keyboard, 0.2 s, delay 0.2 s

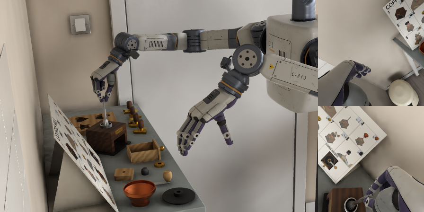R -237 553 1799, -7 100 -4, -86 -8 -50, 0, tips 15 38 124, 16 55 125, 6 45 63, -10 43 56, -22 41 51. L 83 476 1133, 0 100 0, 97 0 23, 96, tips 15 12 123, 21 -106 124, 4 -106 125, -13 -107 122, -28 -104 102. Camera 747, -2 31 95, 100 6 0

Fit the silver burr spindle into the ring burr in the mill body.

R> f2
